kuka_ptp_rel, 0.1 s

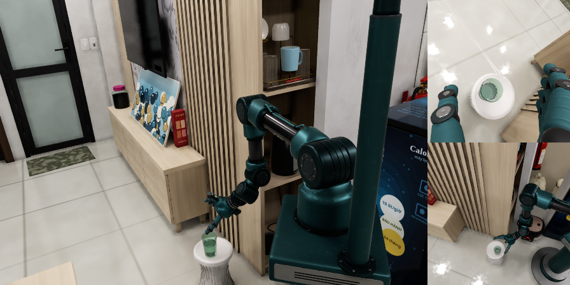R joints 52 82 112 -42 -44 0, 500 -329 509, 72 -14 -68, 13 -93 34, 126, tips 0 -76 145, 35 74 147, 12 74 147, -12 74 147, -35 74 147. Camera 30 907 1435, 30 -87 -39, -95 -30 -7

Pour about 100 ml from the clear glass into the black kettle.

PTP_REL {A1 0.35, A2 2.12, A3 -0.96, A4 -1.81, A5 -1.70, A6 2.03}
